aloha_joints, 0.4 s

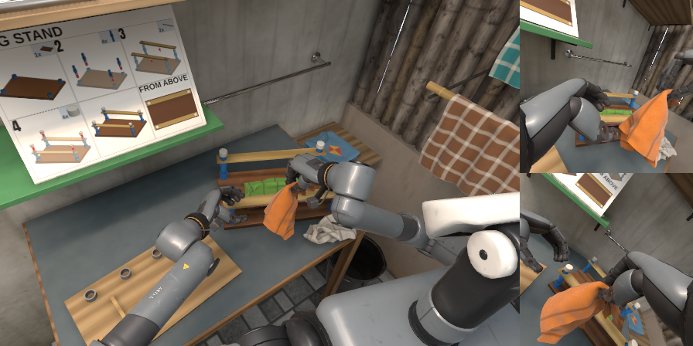R joints 42 27 -46 134 11 -98 54, 495 21 1083, 28 9 -96, 91 28 29, 0, tips 16 37 124, 24 50 125, 6 52 126, -13 48 121. L joints -8 80 -13 136 61 -12 66, 498 157 1023, 11 -82 -56, -98 1 -21, 44, tips 17 -17 123, 26 -77 124, 6 -77 124, -15 -77 121. Torso joints 655. Base. Camera -51 303 1730, 66 -23 -71, -27 -96 7
[-0.135, 1.389, -0.228, 2.382, 1.056, -0.218, 1.144, 0.46, 0.017, -0.017, 0.123, 0.026, -0.077, 0.124, 0.006, -0.077, 0.124, -0.015, -0.077, 0.121, 0.732, 0.470, -0.805, 2.332, 0.200, -1.716, 0.948, 0.00, 0.016, 0.037, 0.124, 0.024, 0.050, 0.125, 0.006, 0.052, 0.126, -0.013, 0.048, 0.121, 0.655, 0.000, 0.000, 0.000]

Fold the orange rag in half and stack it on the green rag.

[-0.135, 1.389, -0.228, 2.382, 1.056, -0.218, 1.144, 0.46, 0.017, -0.016, 0.123, 0.026, -0.077, 0.124, 0.006, -0.077, 0.124, -0.015, -0.077, 0.121, 0.860, 0.441, -0.748, 2.290, 0.200, -1.777, 0.959, 0.00, 0.021, 0.070, 0.109, 0.022, 0.031, 0.115, 0.006, 0.039, 0.119, -0.012, 0.048, 0.120, 0.655, 0.000, 0.000, 0.000]
